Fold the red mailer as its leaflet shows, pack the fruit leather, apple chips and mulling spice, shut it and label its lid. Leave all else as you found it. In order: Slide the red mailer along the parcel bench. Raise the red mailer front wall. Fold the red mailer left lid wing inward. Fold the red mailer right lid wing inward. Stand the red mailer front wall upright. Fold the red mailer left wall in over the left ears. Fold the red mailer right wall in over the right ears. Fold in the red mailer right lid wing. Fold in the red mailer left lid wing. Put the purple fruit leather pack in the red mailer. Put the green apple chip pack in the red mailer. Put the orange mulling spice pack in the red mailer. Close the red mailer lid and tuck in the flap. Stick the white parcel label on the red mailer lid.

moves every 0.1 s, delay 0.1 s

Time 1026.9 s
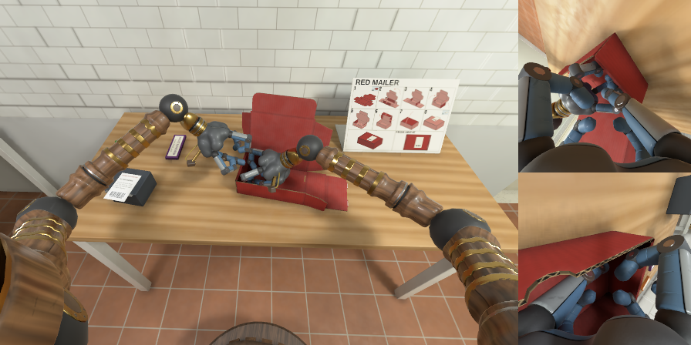C549 R494674398433573516465451580018t500497680i534500632m500535632r464498633e616622314 L486650399568573495427568506018t500503680i534500632m500466632r465500632e377622322

R502477498t500498501
R510474496t500505498r503503498
R521476493t500506497r506504496e517491494 L503498498499498501500
R533478491t500506497r507504495e524492487 L512499497494492506500
R539480490500500501500e527494482 L522499496490485512500
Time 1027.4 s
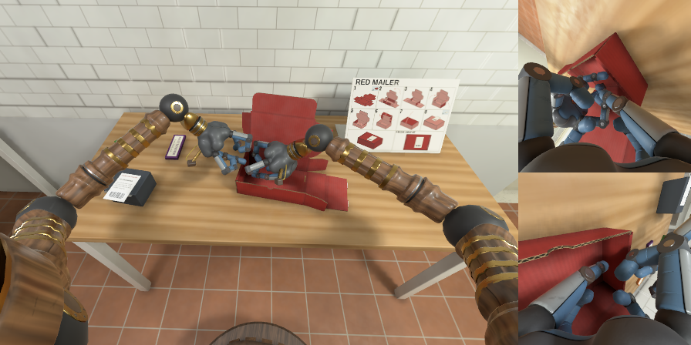C549 R501663395433572515466451581017t500498680i534500632m500535632r463498634e621617313 L487650399567574495426567502015t500500679i534500632m500466632r465500632e377621322

R536482491 L527499496488482514500
R529484493 L527499496487482514500
R524485494 L525499497488482514500
R525485494 L525500497488482514500
R537484490e521494482 L529501496487482514500
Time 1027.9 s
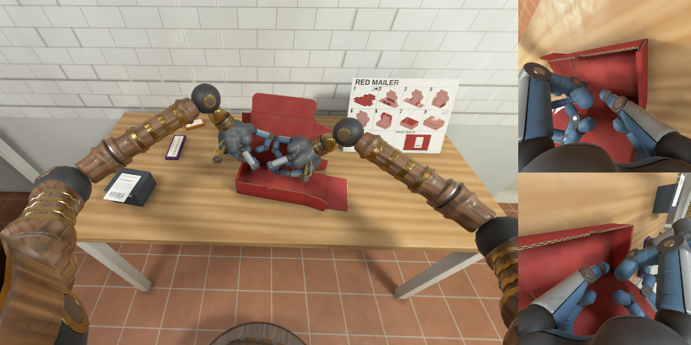C549 R516654392432572515467451581015t500500679i534500632m500535632r466500632e633615304 L499651397549587495417545466015t500500679i534500632m500466632r465500632e384610337

R550484486501499500500e528494473 L531503496488483513500
R561490480506498498500e533498460 L524511496494490508500
R566498475513495494500e534502449 L513521496
R563502473519492491500e531504443 L506526496
R559504473524491489500e526506438 L503527498
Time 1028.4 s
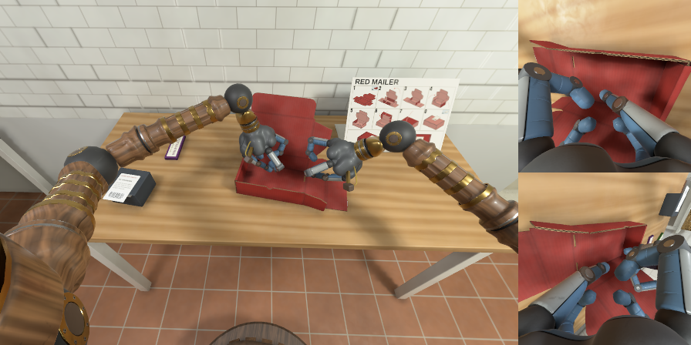C549 R548648382435573523460442571015t500500678i534500632m500535632r466500632e649613284 L511658395534594490422522442015t500500679i534500632m500466632r465500632e398605348

R552505478524490490500e519508441 L502527498501501499500
R542507484521488492500 L501525499502501498500
R530510499516488497500 L501521499e501510495
R518512518510488503500 L500518499501500499500
R514514534506488506500 L499514500501500499500
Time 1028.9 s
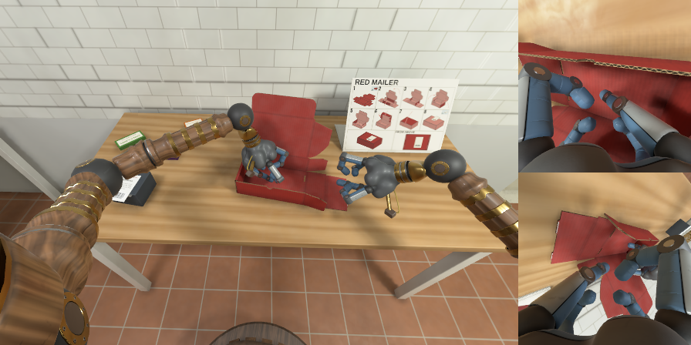C549 R571652377437568538442426535015t500500678i534500632m500535632r466500632e658619256 L513671396536593492421525444015t500500679i534500632m500466632r465500632e400612346

R515515543504489508500 L499511500501501499500
R516515546504490508500e480507543 L499507499501501499500
R514515544503492507500e480503544 L499507499501500499500t500502500
R513513541503494507500e479500545 L500507499501500499500t500502501
R512512539502494506500e478496546 L500507500t500504502
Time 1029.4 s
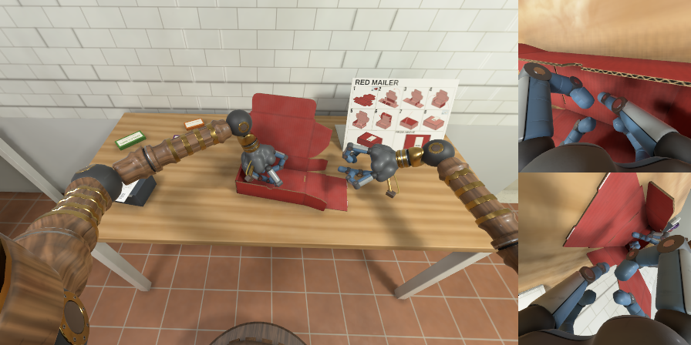C549 R579660400421555528449416518015t500500678i534500632m500535632r466500632e648624274 L513675396538592493422528445009t500494675i534500632m500466632r465500632e399615343

R509511534502495505500e477493545 Lt500508505
R503510528502496504500e477493540
R492506519501498502500e482496528 Lt500511506
R481503512500499501500e487499518 Lt500512506
R473502510e487501514 Lt500513507
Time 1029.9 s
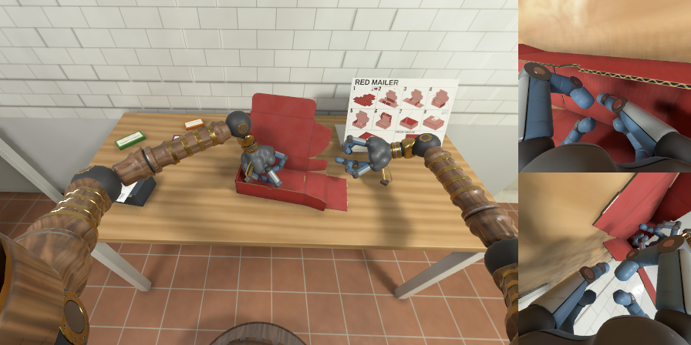C549 R580665415414546522455411511015t500500678i534500632m500535632r466500632e637621295 L513676395538592493422528445007t500492674i534500632m500466632r465500632e399616343

R470501509e487502513 Lt500514508
R473501506e489503509 L500504499t500514508
R481501504501501501500e493503505 Lt500515508
R490499501e496502503 Lt500516509
Lt500517509
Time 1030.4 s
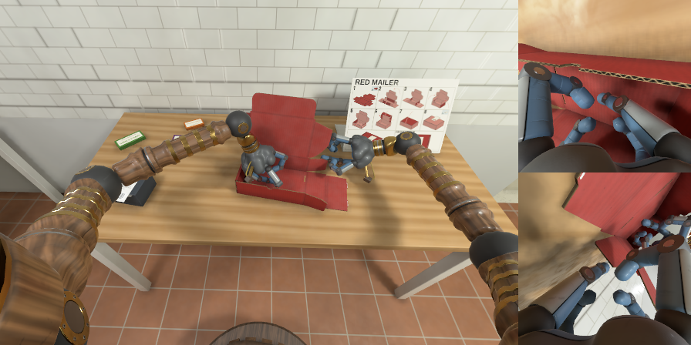C549 R567666419414545522456411511015t500500678i534500632m500535632r466500632e632622299 L513675396538592493422529445008t500494674i534500632m500466632r465500632e399616343

Lt500518510
Lt500520510
Lt500521511
Lt500523511
R499499500 Lt500524511
Lt500525511
Lt500525512
Lt500523511
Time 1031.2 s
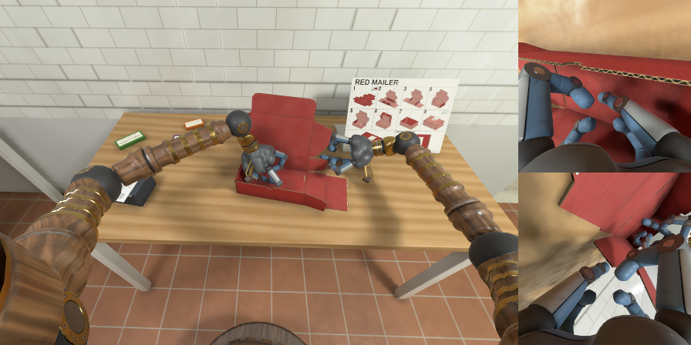C549 R567666419414545522456411511015t500500678i534500632m500535632r466500632e632623299 L513675396539592494422529445010t500495676i534500632m500466632r465500632e399616343

Lt500524511
Lt500528512
R500499487499502499500 Lt500527512
R501498468498505498500 Lt500528513
R500498458498506497500e517524452 L498507497499500501500
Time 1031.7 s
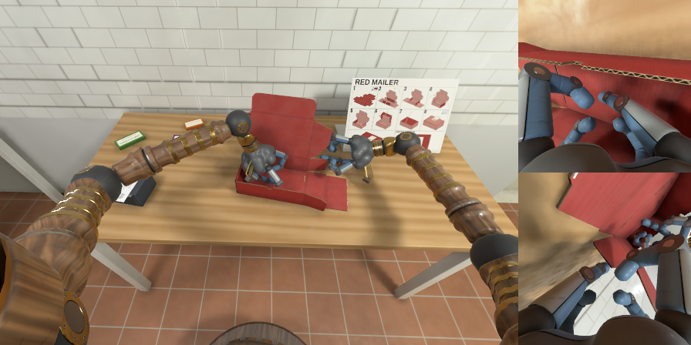C549 R567666417414546523456411512015t500500678i534500632m500535632r466500632e633624296 L513675396539592494422529445011t500496676i534500632m500466632r465500632e399616342

R490498462498508497500e508526456 Lt500529512
R480498470497511496500 Lt500530512
R475498478496515495500
R473498482495518495500 Lt500527512
R471497486494519495500e498510485
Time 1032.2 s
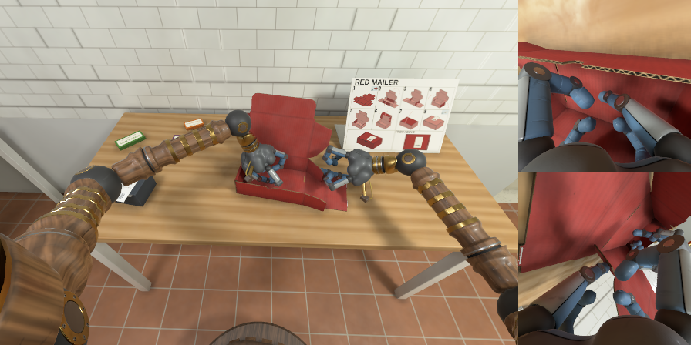C549 R561666400424554538453416526015t500500678i534500632m500535632r466500632e640635272 L513675396539592494422530445012t500498677i534500632m500466632r465500632e398616343

R472497493493520495500t500500501e486517495 Lt500528512
R473498498493521496500e481517504 Lt500530512
R472499504494522497500e477517511
R471499510495523498500 Lt500529512
R473499515496522500500 Lt500529513
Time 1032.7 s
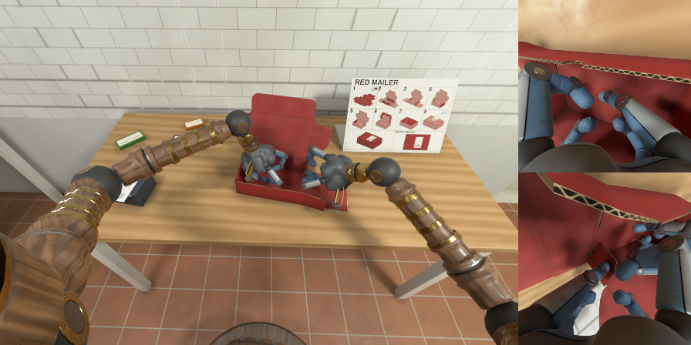C549 R547665398448564556463424553015t500500679i534500632m500535632r466500632e633643270 L513675396539592494422530445013t500498676i534500632m500466632r465500632e399616343

R478500519498521501500 Lt500530513
R485502521499519501500 Lt500529513
R490502520499516501500t500499500 Lt500527512
R495501513499510500500 Lt500526512
Rt500498500 Lt500527512
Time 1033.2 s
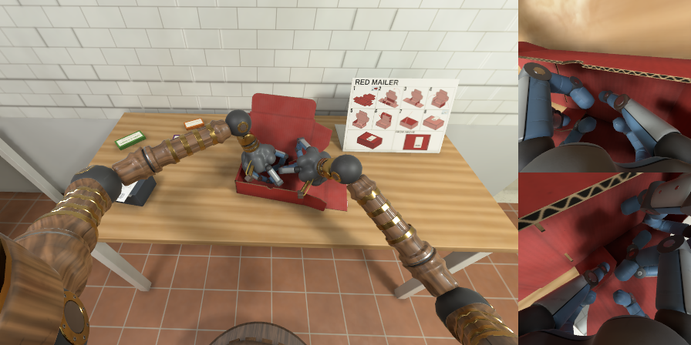C549 R538665408469567568486426566015t500500679i534500632m500535632r466500632e617651279 L513675396539592494422530445012t500498677i534500632m500466632r465500632e399616343

Rt500500499 Lt500528512
hold
R504502493500495499500t500502498 Lt500530512
R508501482501488499500t500502499e520495485
R516500476501482499500t500502499 Lt500531512
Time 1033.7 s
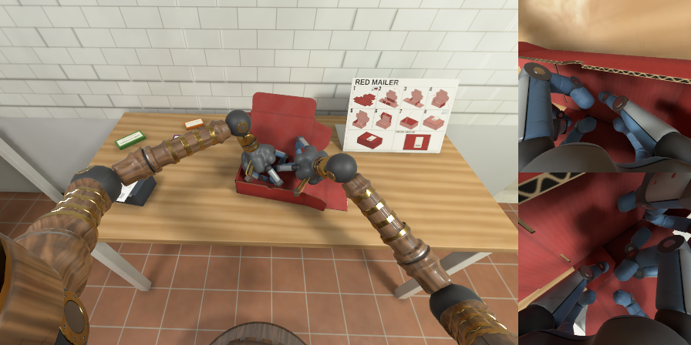C549 R537665408471567569487426567017t500498679i534500632m500535632r466500632e616651280 L513675396539592494422530445011t500497677i534500632m500466632r465500632e399616343

R524500475501479498500t500499501 Lt500531513
R529501482503477499500t500501500 Lt500530512
R531502489505476502500 Lt500530513
R532502496506477503500t500501500 Lt500527512
R531501502506478503500 Lt500526512
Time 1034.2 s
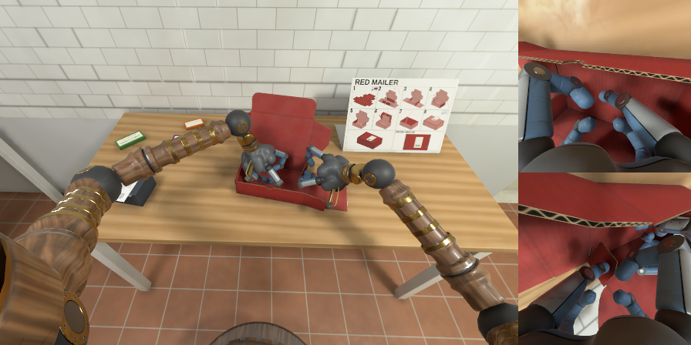C549 R549665397447563557462423551015t500500679i534500632m500535632r466500632e634643268 L513675396539592494422530445013t500499677i534500632m500466632r465500632e399616343

R532497499504482503500
R537488487502488501500
R537482476500493499500e519486482
R531481470499495498500e519485479 Lt500528511
R515485466498499496500e516489477
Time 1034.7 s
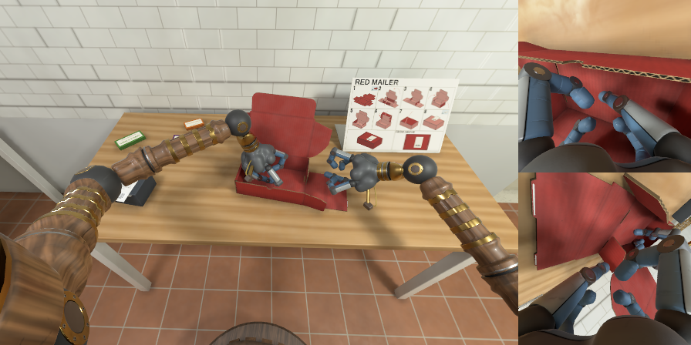C549 R565662393432558544453419534015t500500679i534500632m500535632r466500632e645634261 L513675396539592494422530445012t500497677i534500632m500466632r465500632e398616343

R492491461495506493500 Lt500528512
R474497458491512491500e501504482 Lt500525512
R467499459490516490500e481525490
R468499462490519490500e470535498
R474498470492517491500e477523507
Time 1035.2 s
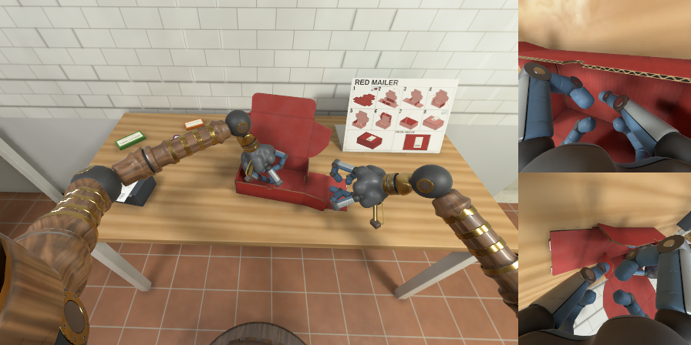C549 R563657371446571546449430549015t500500679i534500632m500535632r466500632e646636250 L513675396539592494422530445012t500497677i534500632m500466632r465500632e398616343

R486498485496509495500
R496500496 Lt500527511
R499501499499500499500
hold
Lt500526512
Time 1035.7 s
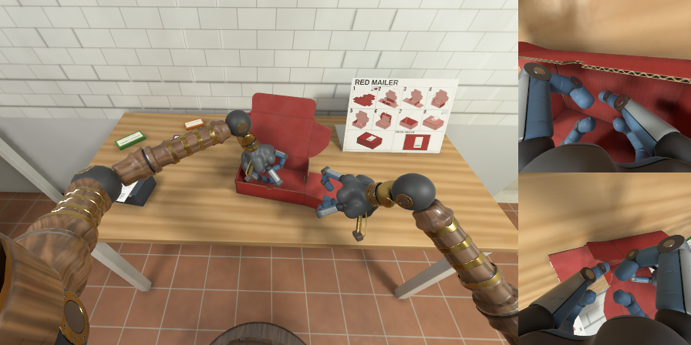C549 R557657363460578548452438562015t500500679i534500632m500535632r466500632e640642251 L513675396539592494422530445012t500498676i534500632m500466632r465500632e399616343

R495500495498502499500 Lt500525512
R485501484495509495500 Lt500524511
R482504480495512493500
R489510489497507495500 Lt500525511
R499515499498502498500 Lt500523511
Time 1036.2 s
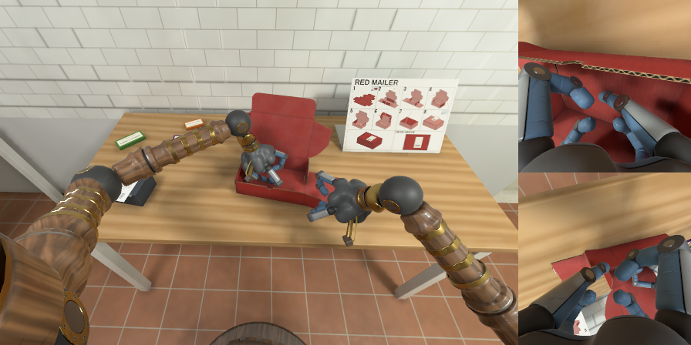C549 R553658357470583547456444570015t500500679i534500632m500535632r466500632e638644255 L513675396539592494422529445012t500497676i534500632m500466632r465500632e399616343

R504517503498501499500 L499507498
R507513510498500499500 Lt500524511
R511505524499496499500 Lt500525511
R511499535499493500500
R503497536499491501500 Lt500526511
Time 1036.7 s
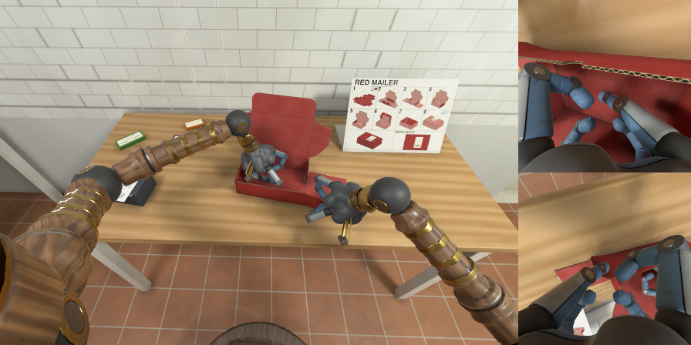C549 R555665361472585545455447572015t500500679i534500632m500535632r466500632e638643258 L513675397539592494422529445011t500497677i534500632m500466632r465500632e399616343

R494498534499489501500
R487498531499486501500
R482498527499484501500e499480539 Lt500524511
R477498522499483502500e496482536 Lt500523511
R473499516499483503500t500501499e492487532
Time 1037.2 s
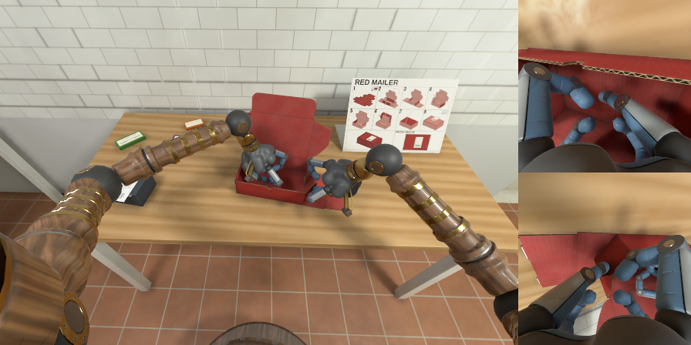C549 R552664380461586533439449560016t500499679i534500632m500535632r466500632e639633277 L513675396539592494422529445012t500497677i534500632m500466632r465500632e399616343

R470500508500482503500e490491526 Lt500524511
R471500500500482503500 Lt500525511
R473500493500483504500t500502499 Lt500526511
R477501489499484505500
R482501486499484505500 Lt500527511
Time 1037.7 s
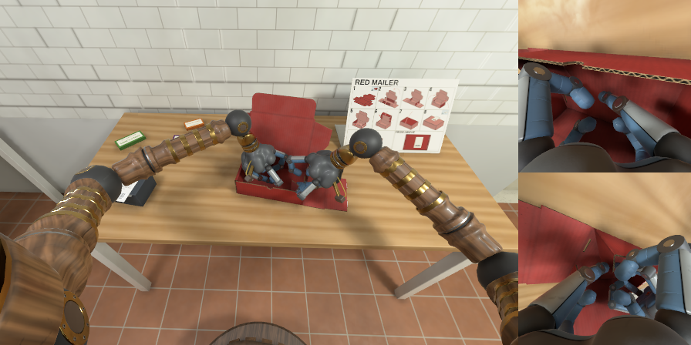C549 R536664383448584516425446538016t500499679i534500632m500535632r466500632e634628291 L513675396539592494422529445012t500497677i534500632m500466632r465500632e399616343

R488501488499487504500t500501500
R494500493
Lt500525511
Lt500526512
R503500502500503499500
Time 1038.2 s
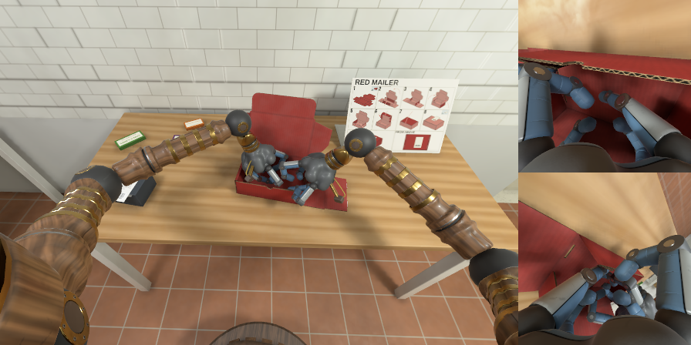C549 R530665378442581505422442525014t500501679i534500632m500535632r466500632e632629293 L513675396539592494422529445013t500498676i534500632m500466632r465500632e399616343

R509499509500510498500t500499500 Lt500525511
R517498513501518497500e507499493 Lt500525511
R525498512502522495500
R530498506502524495500 Lt500523511
R532499498502524495500
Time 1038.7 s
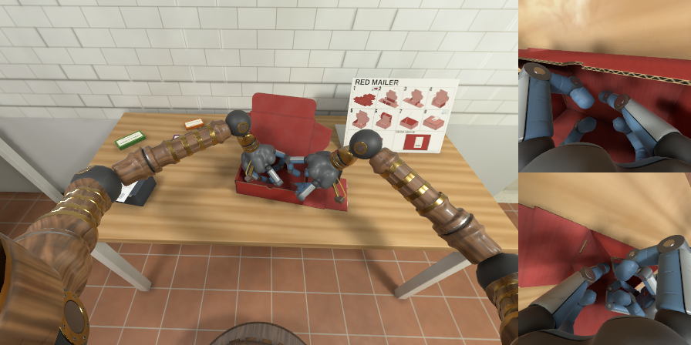C549 R538664383449584519427446542015t500500678i534500632m500535632r466500632e635629289 L513675396539592494422530445012t500497677i534500632m500466632r465500632e399616343

R530499491501521495500 Lt500524511
R524499486501517496500
R516500486500512496500 Lt500525511
R507500492
R500500497499501499500 Lt500526511
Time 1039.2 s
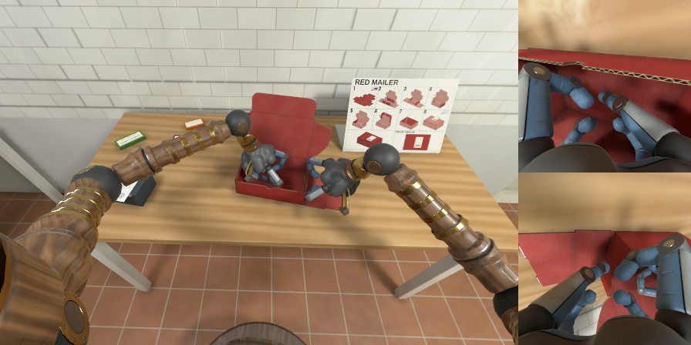C549 R552664380464586536442449564015t500500679i534500632m500535632r466500632e639634276 L513675396539592494422530445011t500497677i534500632m500466632r465500632e399616343

R499500500
Lt500527511
hold
R500500499501500500500
R506499496506506503500e501511479
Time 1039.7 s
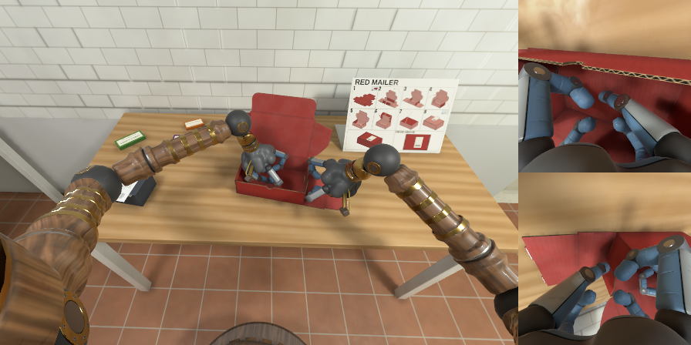C549 R554664379466587536443451566015t500500679i534500632m500535632r466500632e639634276 L513675396539592494422529445013t500498676i534500632m500466632r465500632e399616343

R514498492511512507500e497526452 Lt500525512
R522496490513512508500e493531442 Lt500524511
R528497491511510507500e493524445 Lt500523511
R539502494507506505500 Lt500522510
R552505497504502503500 Lt500521510
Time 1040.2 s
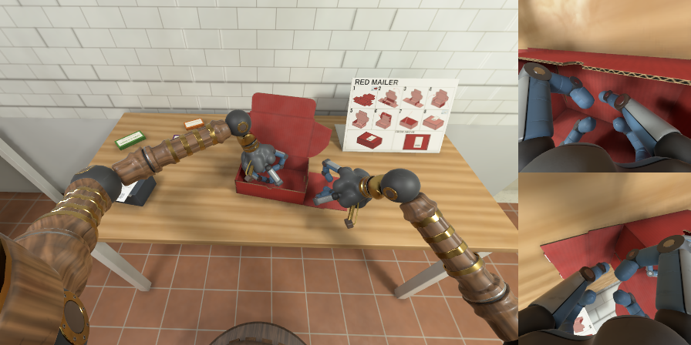C549 R561663377465576554458436564015t500500678i534500632m500535632r466500632e637645253 L513675396539592494422530445013t500498677i534500632m500466632r465500632e399616343

R555507499502500502500 Lt500521510
R550508502501500501500 Lt500520510
R535511505501500500500 Lt500519510
R516514506
R504515506 Lt500522510
